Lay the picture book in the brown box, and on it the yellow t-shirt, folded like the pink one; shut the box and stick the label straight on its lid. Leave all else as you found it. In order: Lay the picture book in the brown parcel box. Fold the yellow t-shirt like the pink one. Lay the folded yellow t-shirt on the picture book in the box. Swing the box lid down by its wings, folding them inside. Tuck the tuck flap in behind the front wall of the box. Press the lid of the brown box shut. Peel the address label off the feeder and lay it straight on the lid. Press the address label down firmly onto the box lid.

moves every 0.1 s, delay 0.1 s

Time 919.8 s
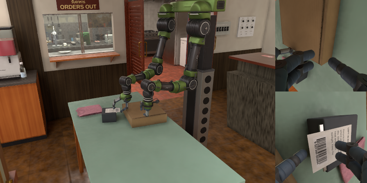C520 R462680649443582494418443491050t500466645i512533646m488533647e541616711 L513663600481576562522565427024t500521645i512480647m488480647e592620624

R494500501500500503500
R494499500500500502500
R494499500500500502500
R495500500
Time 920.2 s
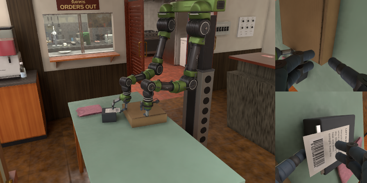C520 R460681649441580494420440491050t500466645i512533646m488533647e540616711 L513663600481576562522564427024t500521645i512480647m488480647e592620624

R495499500
R496499500500500501500
hold
hold
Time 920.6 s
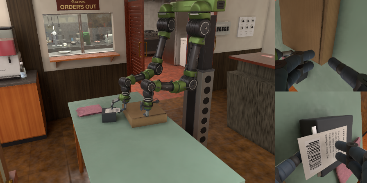C520 R458681648440580494421439491050t500466645i512533646m488533647e540615710 L513663600481576562522564427024t500521645i512480647m488480647e592620624

hold
R502499502499500501500t500503500i500497500m500496500
R503499503t500512500i500488500m500488500
R503499503499500501500t500512500m500488500
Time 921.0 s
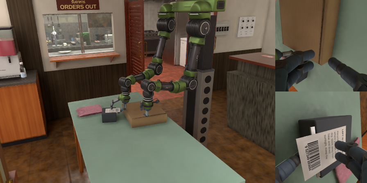C520 R459681649439579494421439491042t500470645i512529647m488529647e540616711 L513663600481576562522565427024t500521645i512480647m488480647e592620624

R503498502499500501500t500502500i500499500m500498500
R503498501t500507498i500494499m500494498
R503498501t500502500i500498500m500498500
R503498501500500501500t500508498i500493499m500493499
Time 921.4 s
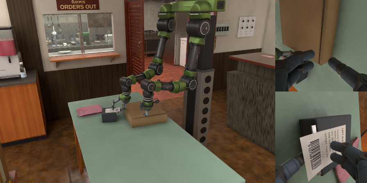C520 R459680649438578493422438492025t500479645i512521646m488521646e541616712 L513663600481576562522565427024t500521645i512480647m488480647e592620624

R503499501t500512496i500491497m500490497
R503499501500500501500t500501500i500499500m500499500
R502498501t500496502i500502501m500503501
R501498501499500502500t500493503
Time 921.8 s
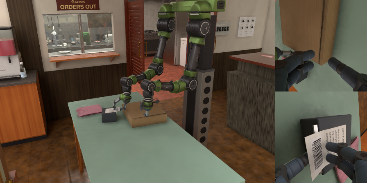C520 R460680649438578493423437492021t500481645i512519646m488518646e542616712 L513663600481576562522565427024t500521645i512480647m488480647e592620624

Rt500496502
Rt500499500
hold
hold
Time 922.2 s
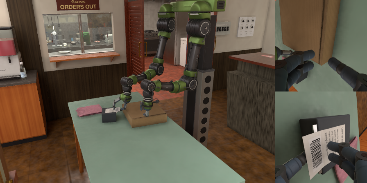C520 R460680649437577492423436492024t500479645i512520646m488520646e543617713 L513663600481576562522564427024t500521645i512480647m488480647e592620624

R502498500501500500500t500505500i500496500m500496500
R503497500
R503496500501500501500t500505500i500496500m500496500
R503495501t500505500i500496500m500496500
